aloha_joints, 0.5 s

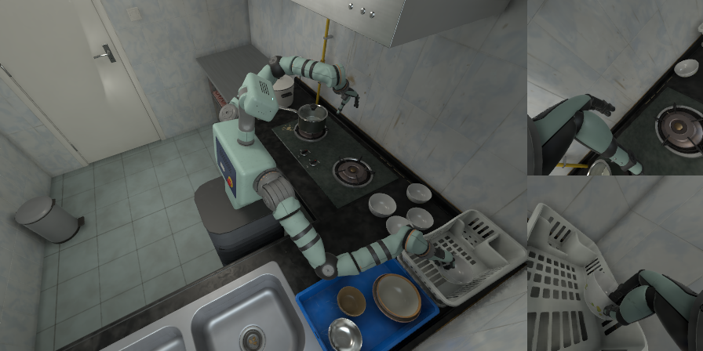R joints 12 59 21 88 40 -73 60, 496 -677 143, 26 -27 -93, 64 -67 37, 0, tips 12 32 104, 18 41 105, 3 44 105. L joints 128 38 -79 83 119 -104 105, 530 -25 402, 0 0 -100, -100 0 0, 81, tips 13 10 103, 18 -89 104, 3 -90 105. Torso joints 224. Base. Camera -180 -696 1061, 25 59 -77, 89 -44 -5
[2.235, 0.667, -1.382, 1.442, 2.077, -1.812, 1.841, 1.00, 0.013, 0.010, 0.103, 0.018, -0.089, 0.104, 0.003, -0.090, 0.105, 0.214, 1.031, 0.365, 1.532, 0.706, -1.270, 1.047, 0.00, 0.012, 0.032, 0.104, 0.018, 0.041, 0.105, 0.003, 0.044, 0.105, 0.224, 0.000, 0.000, 0.000]

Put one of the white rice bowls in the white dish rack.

[2.235, 0.667, -1.382, 1.443, 2.077, -1.812, 1.841, 1.00, 0.013, 0.010, 0.103, 0.018, -0.089, 0.104, 0.003, -0.090, 0.105, 0.161, 0.952, 0.349, 1.516, 0.555, -1.095, 1.048, 0.00, 0.016, 0.054, 0.094, 0.016, 0.025, 0.097, 0.003, 0.037, 0.101, 0.224, 0.000, 0.000, 0.001]
